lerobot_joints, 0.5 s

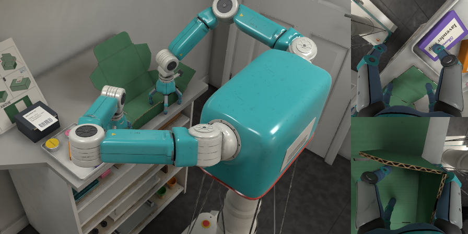R joints 105 23 -115 85 -68 51 118, 455 -45 13, 2 1 -100, -69 73 -1, 99, tips 0 -55 123, 58 0 124, 0 58 124, -54 0 123. L joints 76 63 -82 110 -94 75 151, 431 252 45, 2 -1 -100, 4 100 -1, 118, tips 0 66 123, 66 0 123, 0 -65 123, -65 0 123. Torso joints 475. Base. Camera -356 917 1164, 44 -56 -70, -77 -64 3
{"right_j1.pos": 104.6, "right_j2.pos": 22.6, "right_j3.pos": -115.4, "right_j4.pos": 85.3, "right_j5.pos": -68.3, "right_j6.pos": 50.7, "right_j7.pos": 118.2, "right_grip.pos": 78, "right_thumb_x.pos": 0.0, "right_thumb_y.pos": -54.7, "right_thumb_z.pos": 122.9, "right_index_x.pos": 58.3, "right_index_y.pos": 0.0, "right_index_z.pos": 123.5, "right_middle_x.pos": 0.0, "right_middle_y.pos": 57.6, "right_middle_z.pos": 123.6, "right_ring_x.pos": -54.3, "right_ring_y.pos": 0.0, "right_ring_z.pos": 123.0, "left_j1.pos": 75.6, "left_j2.pos": 62.9, "left_j3.pos": -81.7, "left_j4.pos": 110.0, "left_j5.pos": -93.9, "left_j6.pos": 74.8, "left_j7.pos": 150.8, "left_grip.pos": 93, "left_thumb_x.pos": 0.0, "left_thumb_y.pos": 65.6, "left_thumb_z.pos": 123.2, "left_index_x.pos": 65.5, "left_index_y.pos": 0.0, "left_index_z.pos": 123.2, "left_middle_x.pos": 0.0, "left_middle_y.pos": -65.3, "left_middle_z.pos": 123.0, "left_ring_x.pos": -64.8, "left_ring_y.pos": 0.0, "left_ring_z.pos": 123.5, "t1.pos": 475.1, "forward.pos": 0.0, "left.pos": 0.0, "turn_left.pos": 0.0}

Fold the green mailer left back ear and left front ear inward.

{"right_j1.pos": 103.0, "right_j2.pos": 22.0, "right_j3.pos": -115.2, "right_j4.pos": 83.2, "right_j5.pos": -67.1, "right_j6.pos": 52.0, "right_j7.pos": 116.1, "right_grip.pos": 80, "right_thumb_x.pos": 0.0, "right_thumb_y.pos": -57.1, "right_thumb_z.pos": 123.1, "right_index_x.pos": 58.3, "right_index_y.pos": 0.0, "right_index_z.pos": 123.6, "right_middle_x.pos": 0.0, "right_middle_y.pos": 57.3, "right_middle_z.pos": 123.7, "right_ring_x.pos": -56.8, "right_ring_y.pos": 0.0, "right_ring_z.pos": 123.9, "left_j1.pos": 78.7, "left_j2.pos": 54.3, "left_j3.pos": -82.5, "left_j4.pos": 101.8, "left_j5.pos": -92.2, "left_j6.pos": 76.0, "left_j7.pos": 151.2, "left_grip.pos": 93, "left_thumb_x.pos": 0.0, "left_thumb_y.pos": 66.0, "left_thumb_z.pos": 123.1, "left_index_x.pos": 64.8, "left_index_y.pos": 0.0, "left_index_z.pos": 123.1, "left_middle_x.pos": 0.0, "left_middle_y.pos": -65.9, "left_middle_z.pos": 123.1, "left_ring_x.pos": -64.2, "left_ring_y.pos": 0.0, "left_ring_z.pos": 123.4, "t1.pos": 473.6, "forward.pos": 0.0, "left.pos": 0.0, "turn_left.pos": 0.0}
